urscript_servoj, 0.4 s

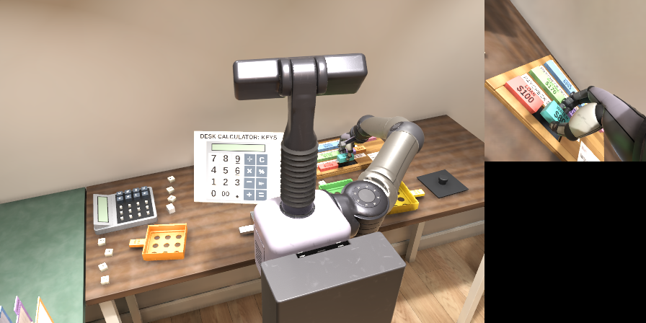R joints 105 55 38 59 -50 -26 -14, 603 -427 63, 0 0 -100, 100 -1 0, 22, tips 14 21 104, 20 56 105, 6 56 105, -8 36 47. Torso joints 825. Base. Camera -548 261 995, 78 -21 -59, -29 -96 -5
servoj([1.8336, 0.9594, 0.6685, 1.0304, -0.8715, -0.4557, -0.2529])
rq_move(187)
set_thumb([0.014, 0.021, 0.104])
set_index([0.020, 0.056, 0.105])
set_middle([0.006, 0.056, 0.105])
set_ring([-0.008, 0.036, 0.047])
set_torso([0.825])
set_base([0.000, 0.000, 0.0000])

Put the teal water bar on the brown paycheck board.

servoj([1.8322, 0.9571, 0.6657, 1.0340, -0.8736, -0.4487, -0.2475])
rq_move(233)
set_thumb([0.014, 0.032, 0.101])
set_index([0.019, 0.050, 0.103])
set_middle([0.005, 0.050, 0.103])
